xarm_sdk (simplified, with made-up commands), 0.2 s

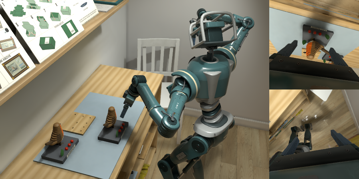R 287 -302 1187, 0 0 -100, 0 -100 0, 110. L 252 446 1025, 30 15 -94, -43 90 1, 110. Base. Camera -668 1391 1979, 57 -63 -53, -73 -68 2
right.set_servo_cartesian([287.1, -301.7, 1187.2, 180.0, 0.0, 0.0])
right.set_gripper_position(850)
left.set_servo_cartesian([251.7, 445.7, 1025.3, 179.7, 19.6, -154.5])
left.set_gripper_position(850)
base.move(0.0, 0.0, 0.0)

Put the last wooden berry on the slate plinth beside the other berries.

finish()
